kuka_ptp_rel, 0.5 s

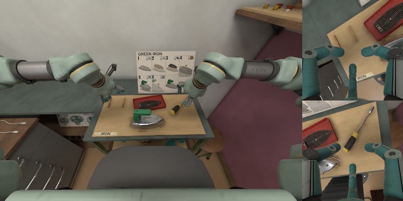R joints 100 47 -92 129 -137 102 3, 474 -184 182, 40 3 -92, -61 -74 -28, 59, tips 0 -38 146, 32 19 146, -32 19 146. L joints 104 49 -96 131 -139 99 -35, 486 197 197, 48 -2 -88, 1 -100 3, 40, tips 0 28 132, 24 -14 133, -24 -14 133. Torso joints 388. Base. Camera 105 0 561, 67 0 -75, 0 -100 0

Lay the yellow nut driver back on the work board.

END
